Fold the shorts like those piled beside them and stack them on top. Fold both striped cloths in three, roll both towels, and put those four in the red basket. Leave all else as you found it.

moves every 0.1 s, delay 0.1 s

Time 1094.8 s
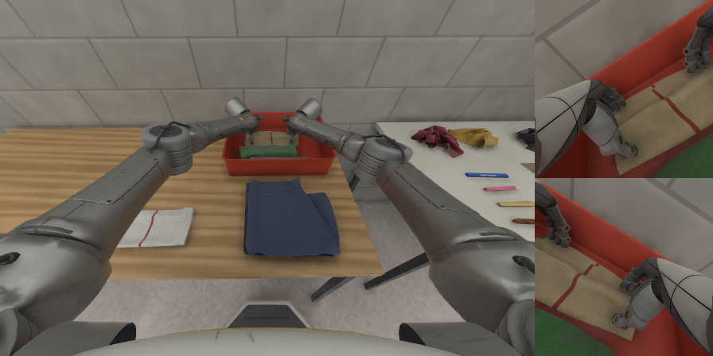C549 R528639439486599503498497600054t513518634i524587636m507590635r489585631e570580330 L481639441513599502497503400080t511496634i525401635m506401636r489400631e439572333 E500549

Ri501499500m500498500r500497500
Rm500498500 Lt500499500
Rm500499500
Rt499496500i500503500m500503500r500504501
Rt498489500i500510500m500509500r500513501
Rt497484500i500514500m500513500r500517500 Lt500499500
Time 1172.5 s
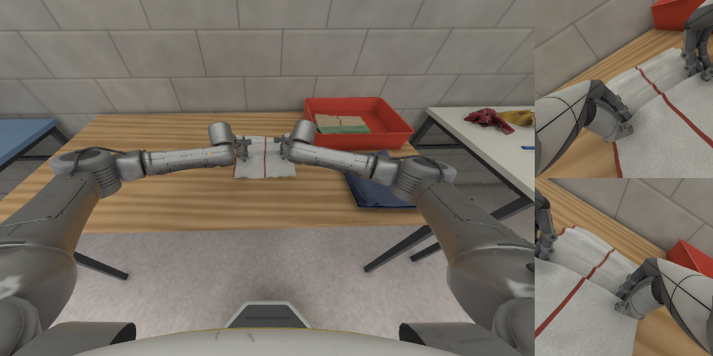C549 R517640405486599502497498600003t517540634i525558636m507560635r489559631e594587321 L472640402514599501497502400007t517461634i525439635m507438635r489441631e395580319 E500549

Rt501505500i500493499m500496501r500495500 Lt501496500i500505500m500504501r500505500
Rt501506500m500496501r500495500 L500502498t501496500i500505500m500505500r500505500
Rt500502499m500495500 L500502498500500500500t501496500i500506499m500505500
Rt502512497i498493498m500497499 Lt501495500i500506499m500505500
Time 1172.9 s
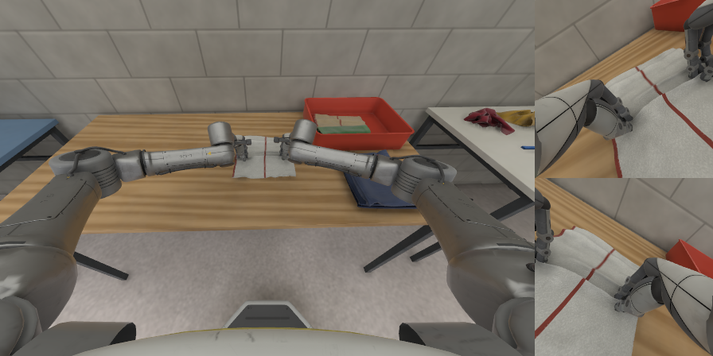C549 R517640405486599502497498600001t517539636i526556636m507557636r489553632e594587321 L472640402514599502497502400000t517458635i525444636m507443635r489447632e395580319 E500549

Rt503526490i496486494m499493496 Lt501493500m500505500
Rt505539483i494480491m499490495 Lt501490497i498506498m499503499
Rt505540480i494479489m499489494 Lt503475490i496514494m499508496
Rt505539481i493479490m499490495 Lt505462482i494520490m499512494
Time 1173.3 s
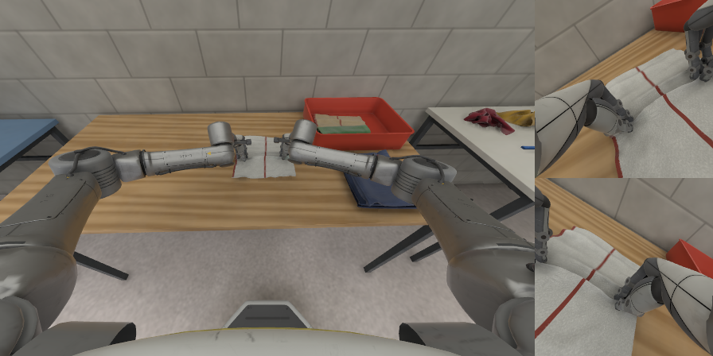C549 R517640405486599502497498600000t517542635i526554636m507555635r489552631e594587321 L472640402514599502497502400000t517458636i526446636m507445636r489448631e395579319 E500549

Rt505539481 Lt505459480i493522489m499513494
Rt505539481 Lt505460480i493521490
Rt505539481 Lt505461480
Rt505539481 Lt505461480
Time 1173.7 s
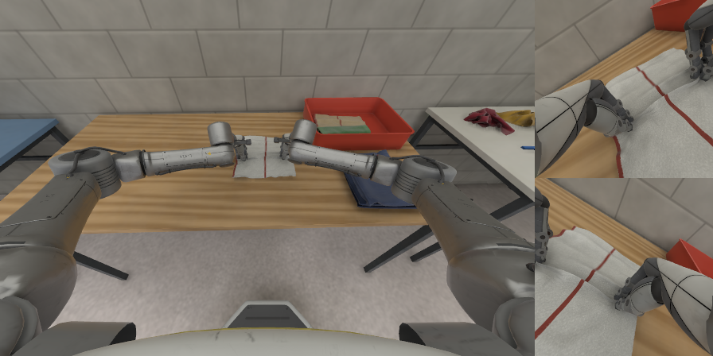C549 R517640405486599502497498600000t517542635i526554636m506554635r489552631e594587321 L472640402514599502497502400000t517457635i525447635m509445636r489448631e395580319 E500549

Rt505539481 Lt505461480
Rt505539481m499490495 Lt505461480
Rt505539481 Lt505461480
Rt505539481 Lt505461480
Rt505539480 Lt505461480
Rt505539480 Lt505461480
Rt505539480 Lt505461480
Rt505539480 Lt505461480
Rt505539480 Lt505461480
Rt505539480 Lt505461480
Rt505539480 Lt505461480
Rt505539480 Lt505461480
Rt505539480 Lt505461480
Rt505539480 Lt505461480
Rt505539480 Lt505461480
R500501499t505539480 Lt505461480
R500499499t505539480e499496502 L501500499t505461480
R500497499t505539480 L501498499t505461480
